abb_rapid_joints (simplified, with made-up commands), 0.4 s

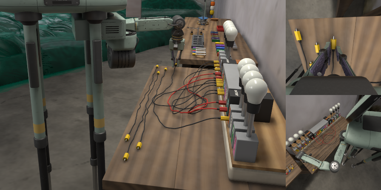R joints -91 99 86 97 -94 -91 -71, 628 369 46, 4 9 -100, 90 -44 0, 14. Torso joints 592. Base. Camera -55 -1389 588, 25 90 -37, 97 -26 2
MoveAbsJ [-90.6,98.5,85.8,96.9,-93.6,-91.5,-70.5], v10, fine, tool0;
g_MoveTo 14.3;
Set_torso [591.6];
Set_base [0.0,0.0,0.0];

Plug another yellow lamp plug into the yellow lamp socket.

MoveAbsJ [-87.6,101.2,83.0,94.3,-97.0,-93.0,-54.8], v150, fine, tool0;
g_MoveTo 0.2;
Set_base [0.1,-0.1,0.0];
